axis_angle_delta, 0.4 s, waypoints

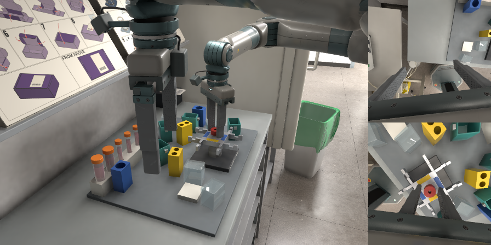R 567 -238 1021, 0 0 -100, 58 -81 0, 45. L 635 204 1231, 0 0 -100, 0 -100 0, 128. Base. Camera 523 620 1484, 15 -88 -45, -99 -16 -2

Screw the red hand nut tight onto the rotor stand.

right position: 0.0 0.0 0.0; rotation: 0.03 0.11 0.99 0.5; gripper: 2.4
left position: 0.0 0.0 0.0; rotation: -0.80 -0.60 -0.02 0.1
base: 0.0 0.0 0.0
